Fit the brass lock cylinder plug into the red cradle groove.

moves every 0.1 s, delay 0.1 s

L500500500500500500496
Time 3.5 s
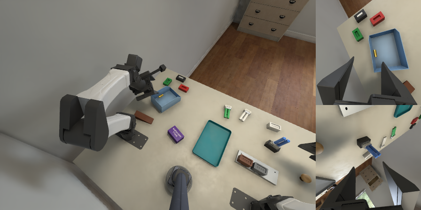C555 R640631291491564577423446535075 L498633375534582546526539412075

L502501500501504503500
L505502500502510507493
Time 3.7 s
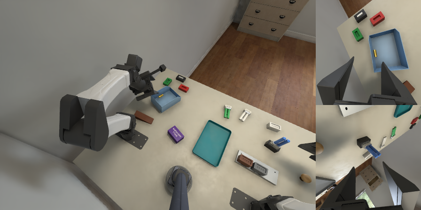C555 R640631291491564577423446535075 L498633375534582546525540412071

L507503501504515511500
L508501501505517512496
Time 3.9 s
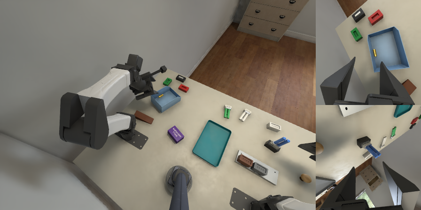C555 R640631291491564577423446535075 L500635375533584544513542410064

L508501500505518512500
L507503499503518513497
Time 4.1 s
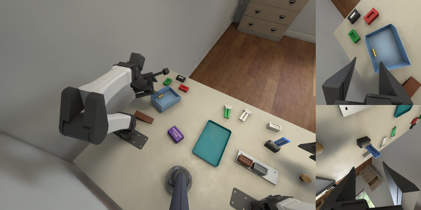C555 R640631291491564577423446535075 L501635375531584543501545411061

L507504498503518513500
L507504498503518513496
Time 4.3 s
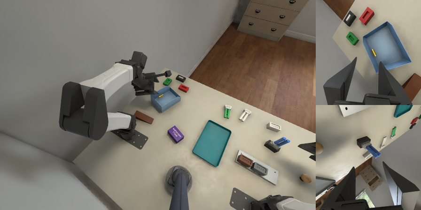C555 R640631291491564577423446535075 L502636374529586542488547412057

L507504498503518512500
L508504498503519512497
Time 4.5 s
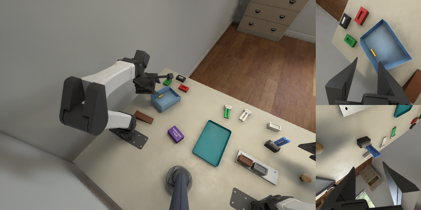C555 R640631291491564577423446535075 L503637374528587540476547415054

L508504499503519512500
L507504499503519512496
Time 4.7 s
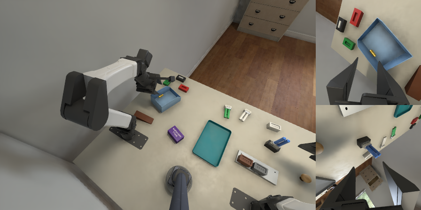C555 R640631291491564577423446535075 L504638374527588539467547418054

L507504499503518512500
L507504499503518512497
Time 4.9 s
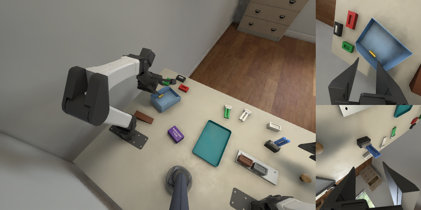C555 R640631291491564577423446535075 L506639373524589538453545424047

L507504499503519512500
L507504499503519512500
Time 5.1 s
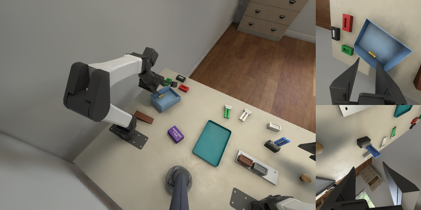C555 R640631291491564577423446535075 L507640373523590537445543429047

L507504499503518511500
L506503499503516510497
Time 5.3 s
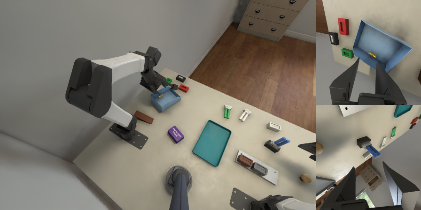C555 R640631291491564577423446535075 L508640373521591536435541436047

L505502499502513508500
L503501500501509506500
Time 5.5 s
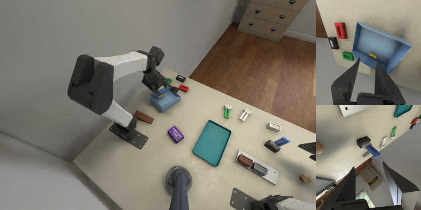C555 R640631291491564577423446535075 L509641373519591536427538443044

L502500500
hold
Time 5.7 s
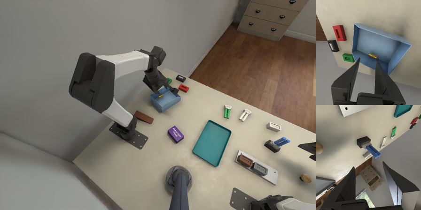C555 R640631291491564577423446535075 L509641373519592536426537444044

hold
L501499501501501502500
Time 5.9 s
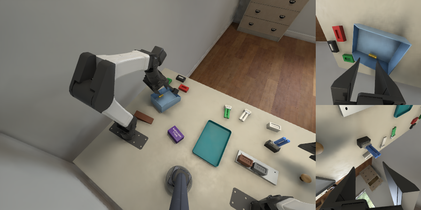C555 R640631291491564577423446535075 L509641373519592536426537444044

L502501501503499506500
L502504501506497512500
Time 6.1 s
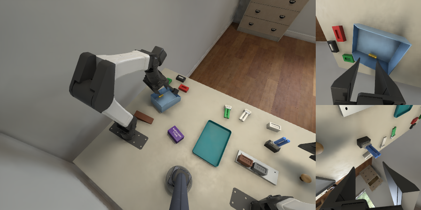C555 R640631291491564577423446535075 L509642373515591537425535445044

L502506502508496516500
L502506502509496518500
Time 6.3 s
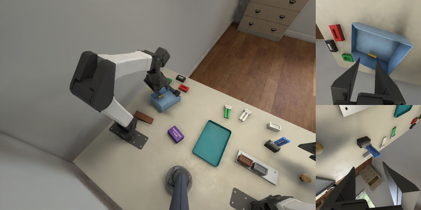C555 R640631291491564577423446535075 L509643373508591541423532444044

L503506502509496518500
L503505502509496518500
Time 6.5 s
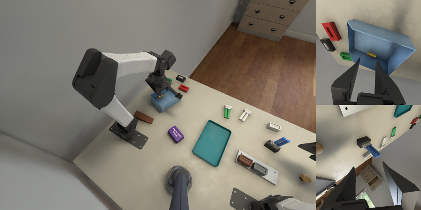C555 R640631291491564577423446535075 L510644373497589545421526444044

L503506502509496518500
L502507502509497519500
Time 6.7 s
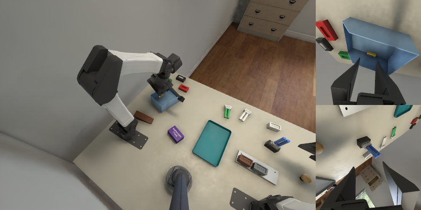C555 R640631291491564577423446535075 L510646373487586549420521443044

L501508503509497519500
L500508503510497519500
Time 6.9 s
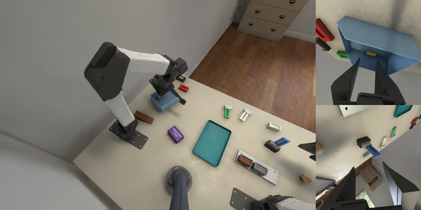C555 R640631291491564577423446535075 L510648373474580554419513442044

L499507504509497517500
L499506504508498515500
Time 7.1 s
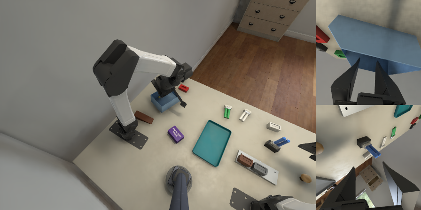C555 R640631291491564577423446535075 L510649373467576557419509442044

L499504505506498511500
L500503504504499507500
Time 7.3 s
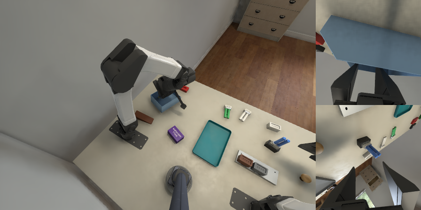C555 R640631291491564577423446535075 L509650374460570559420505441044

hold
hold
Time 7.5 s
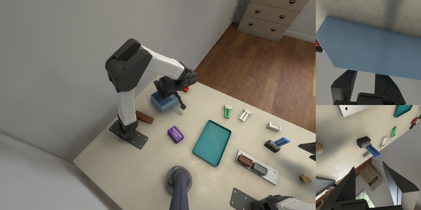C555 R640631291491564577423446535075 L509651374459569559420504441044

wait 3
L496504502500500502500
L490509503499501503500
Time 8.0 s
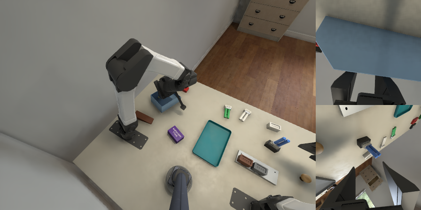C555 R640631291491564577423446535075 L509651374459570559420504440044

L488513503
L488513502
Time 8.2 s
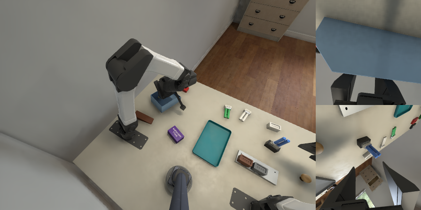C555 R640631291491564577423446535075 L507652375459570559419503441044

L492510501
L495507501
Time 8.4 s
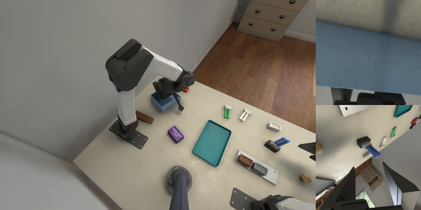C555 R640631291491564577423446535075 L506654375459570559419502441044

L496505501
hold
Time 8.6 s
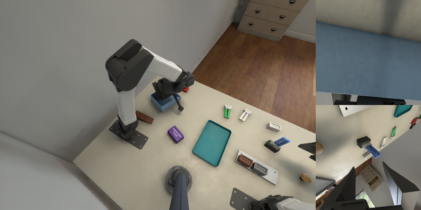C555 R640631291491564577423446535075 L506655375459570559419502441044

hold
L497503500500500501482
hold
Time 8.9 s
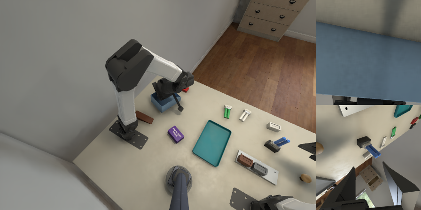C555 R640631291491564577423446535075 L506655375459570559419503441044

hold
hold
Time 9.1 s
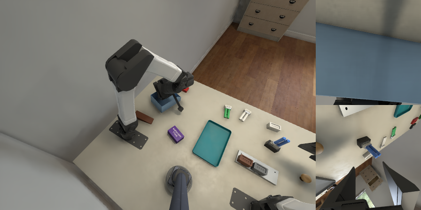C555 R640631291491564577423446535075 L506655375459569559419502441029

hold
L497502500500500502496
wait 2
L505489497498508500500
L513477494496516499500
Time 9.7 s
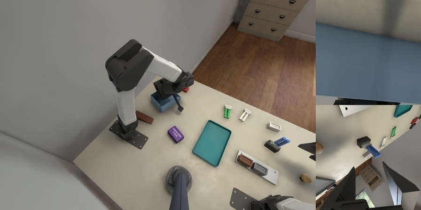C555 R640631291491564577423446535075 L506654375460570559418501443029

L519471497496520498500
L523472504496521497500
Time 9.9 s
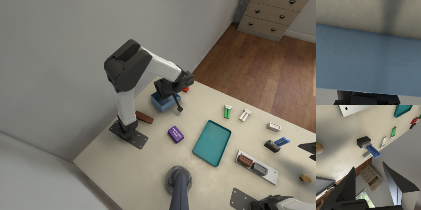C555 R640631291491564577423446535075 L508652374465571561414500450029

L525481510496521498500
L527487513495522499500
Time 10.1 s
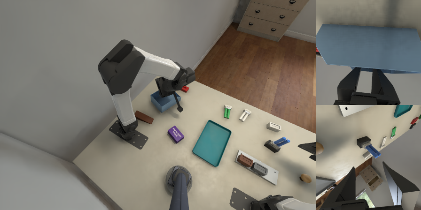C555 R640631291491564577423446535075 L512647375474574562407498463029

L527490515495521499500
L528490518495521500500
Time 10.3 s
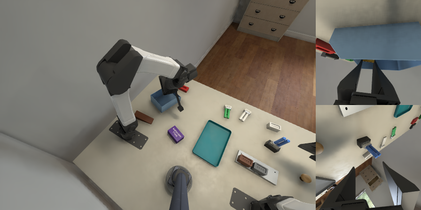C555 R640631291491564577423446535075 L515647376480575563404497473029

L529492519495521500500
L529494519495522500500
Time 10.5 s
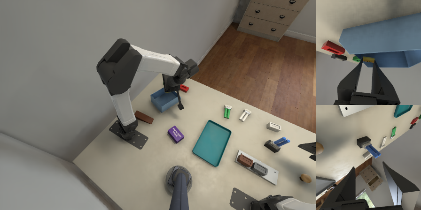C555 R640631291491564577423446535075 L520645379489577562401496488029

L528494518494522500500
L528493518494521500500
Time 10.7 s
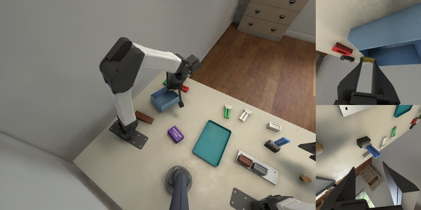C555 R640631291491564577423446535075 L524644381495579561400496498029

L529492518495521500500
L529492518495521500500
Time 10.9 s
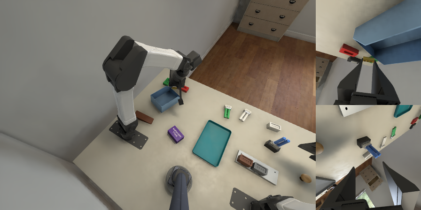C555 R640631291491564577423446535075 L528643384502581558401495510029

L527494517494522500500
L525496515494522501500
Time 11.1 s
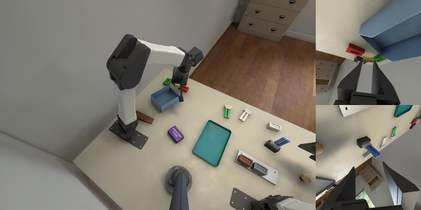C555 R640631291491564577423446535075 L532642386509583555403495522029

L523500514493522501500
L521504512494521501500
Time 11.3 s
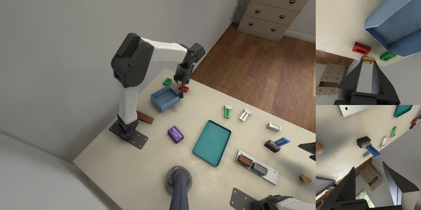C555 R640631291491564577423446535075 L536642389515585550406496535029

L515512509494519501500
L508519504495517501500
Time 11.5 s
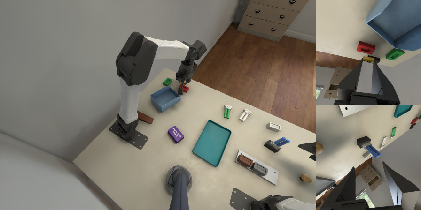C555 R640631291491564577423446535075 L540642390521587545411497546029

L503519502496512501500
L503512503498508500500
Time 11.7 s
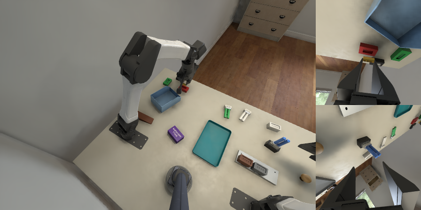C555 R640631291491564577423446535075 L541646390524588540416498555029

hold
hold
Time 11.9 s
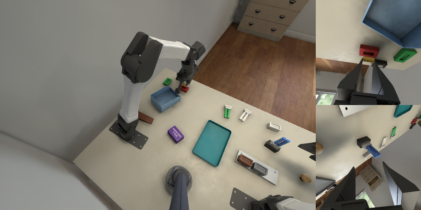C555 R640631291491564577423446535075 L542647391526589539419499558029

L499506501
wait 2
L499511501499498501500
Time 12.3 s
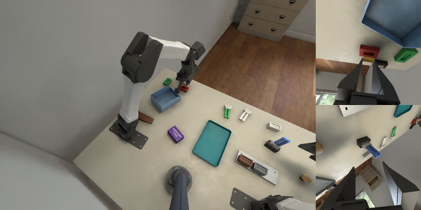C555 R640631291491564577423446535075 L542647391526589538419499558029

L499515502499496501500
L500515502
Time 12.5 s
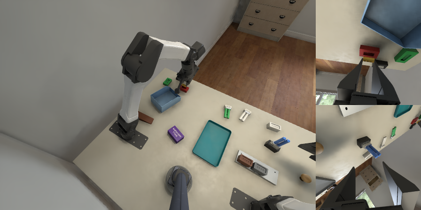C555 R640631291491564577423446535075 L542648391525589538418499557029

L500511502500497500500
hold
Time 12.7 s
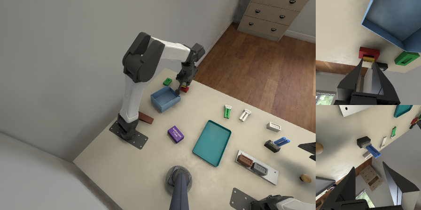C555 R640631291491564577423446535075 L542650391525589539417499556029

hold
hold
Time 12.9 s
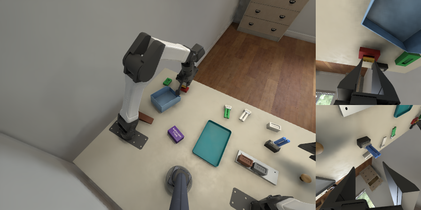C555 R640631291491564577423446535075 L542650391525589539417499556029

L499508501
L499511500499499501500
L499512500
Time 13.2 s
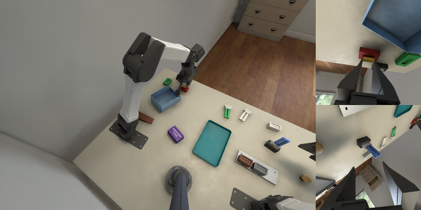C555 R640631291491564577423446535075 L542651391525589539417499556029

L499511501
L500510501
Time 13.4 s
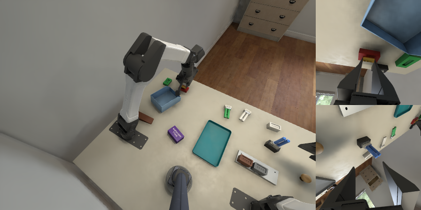C555 R640631291491564577423446535075 L542652391525589538417499556029

hold
hold
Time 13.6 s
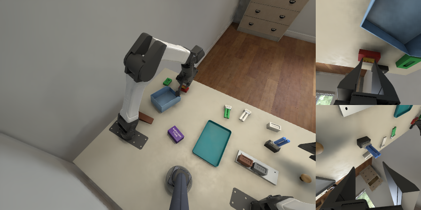C555 R640631291491564577423446535075 L542652391525589539417499556029

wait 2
L498508500500500501515
hold
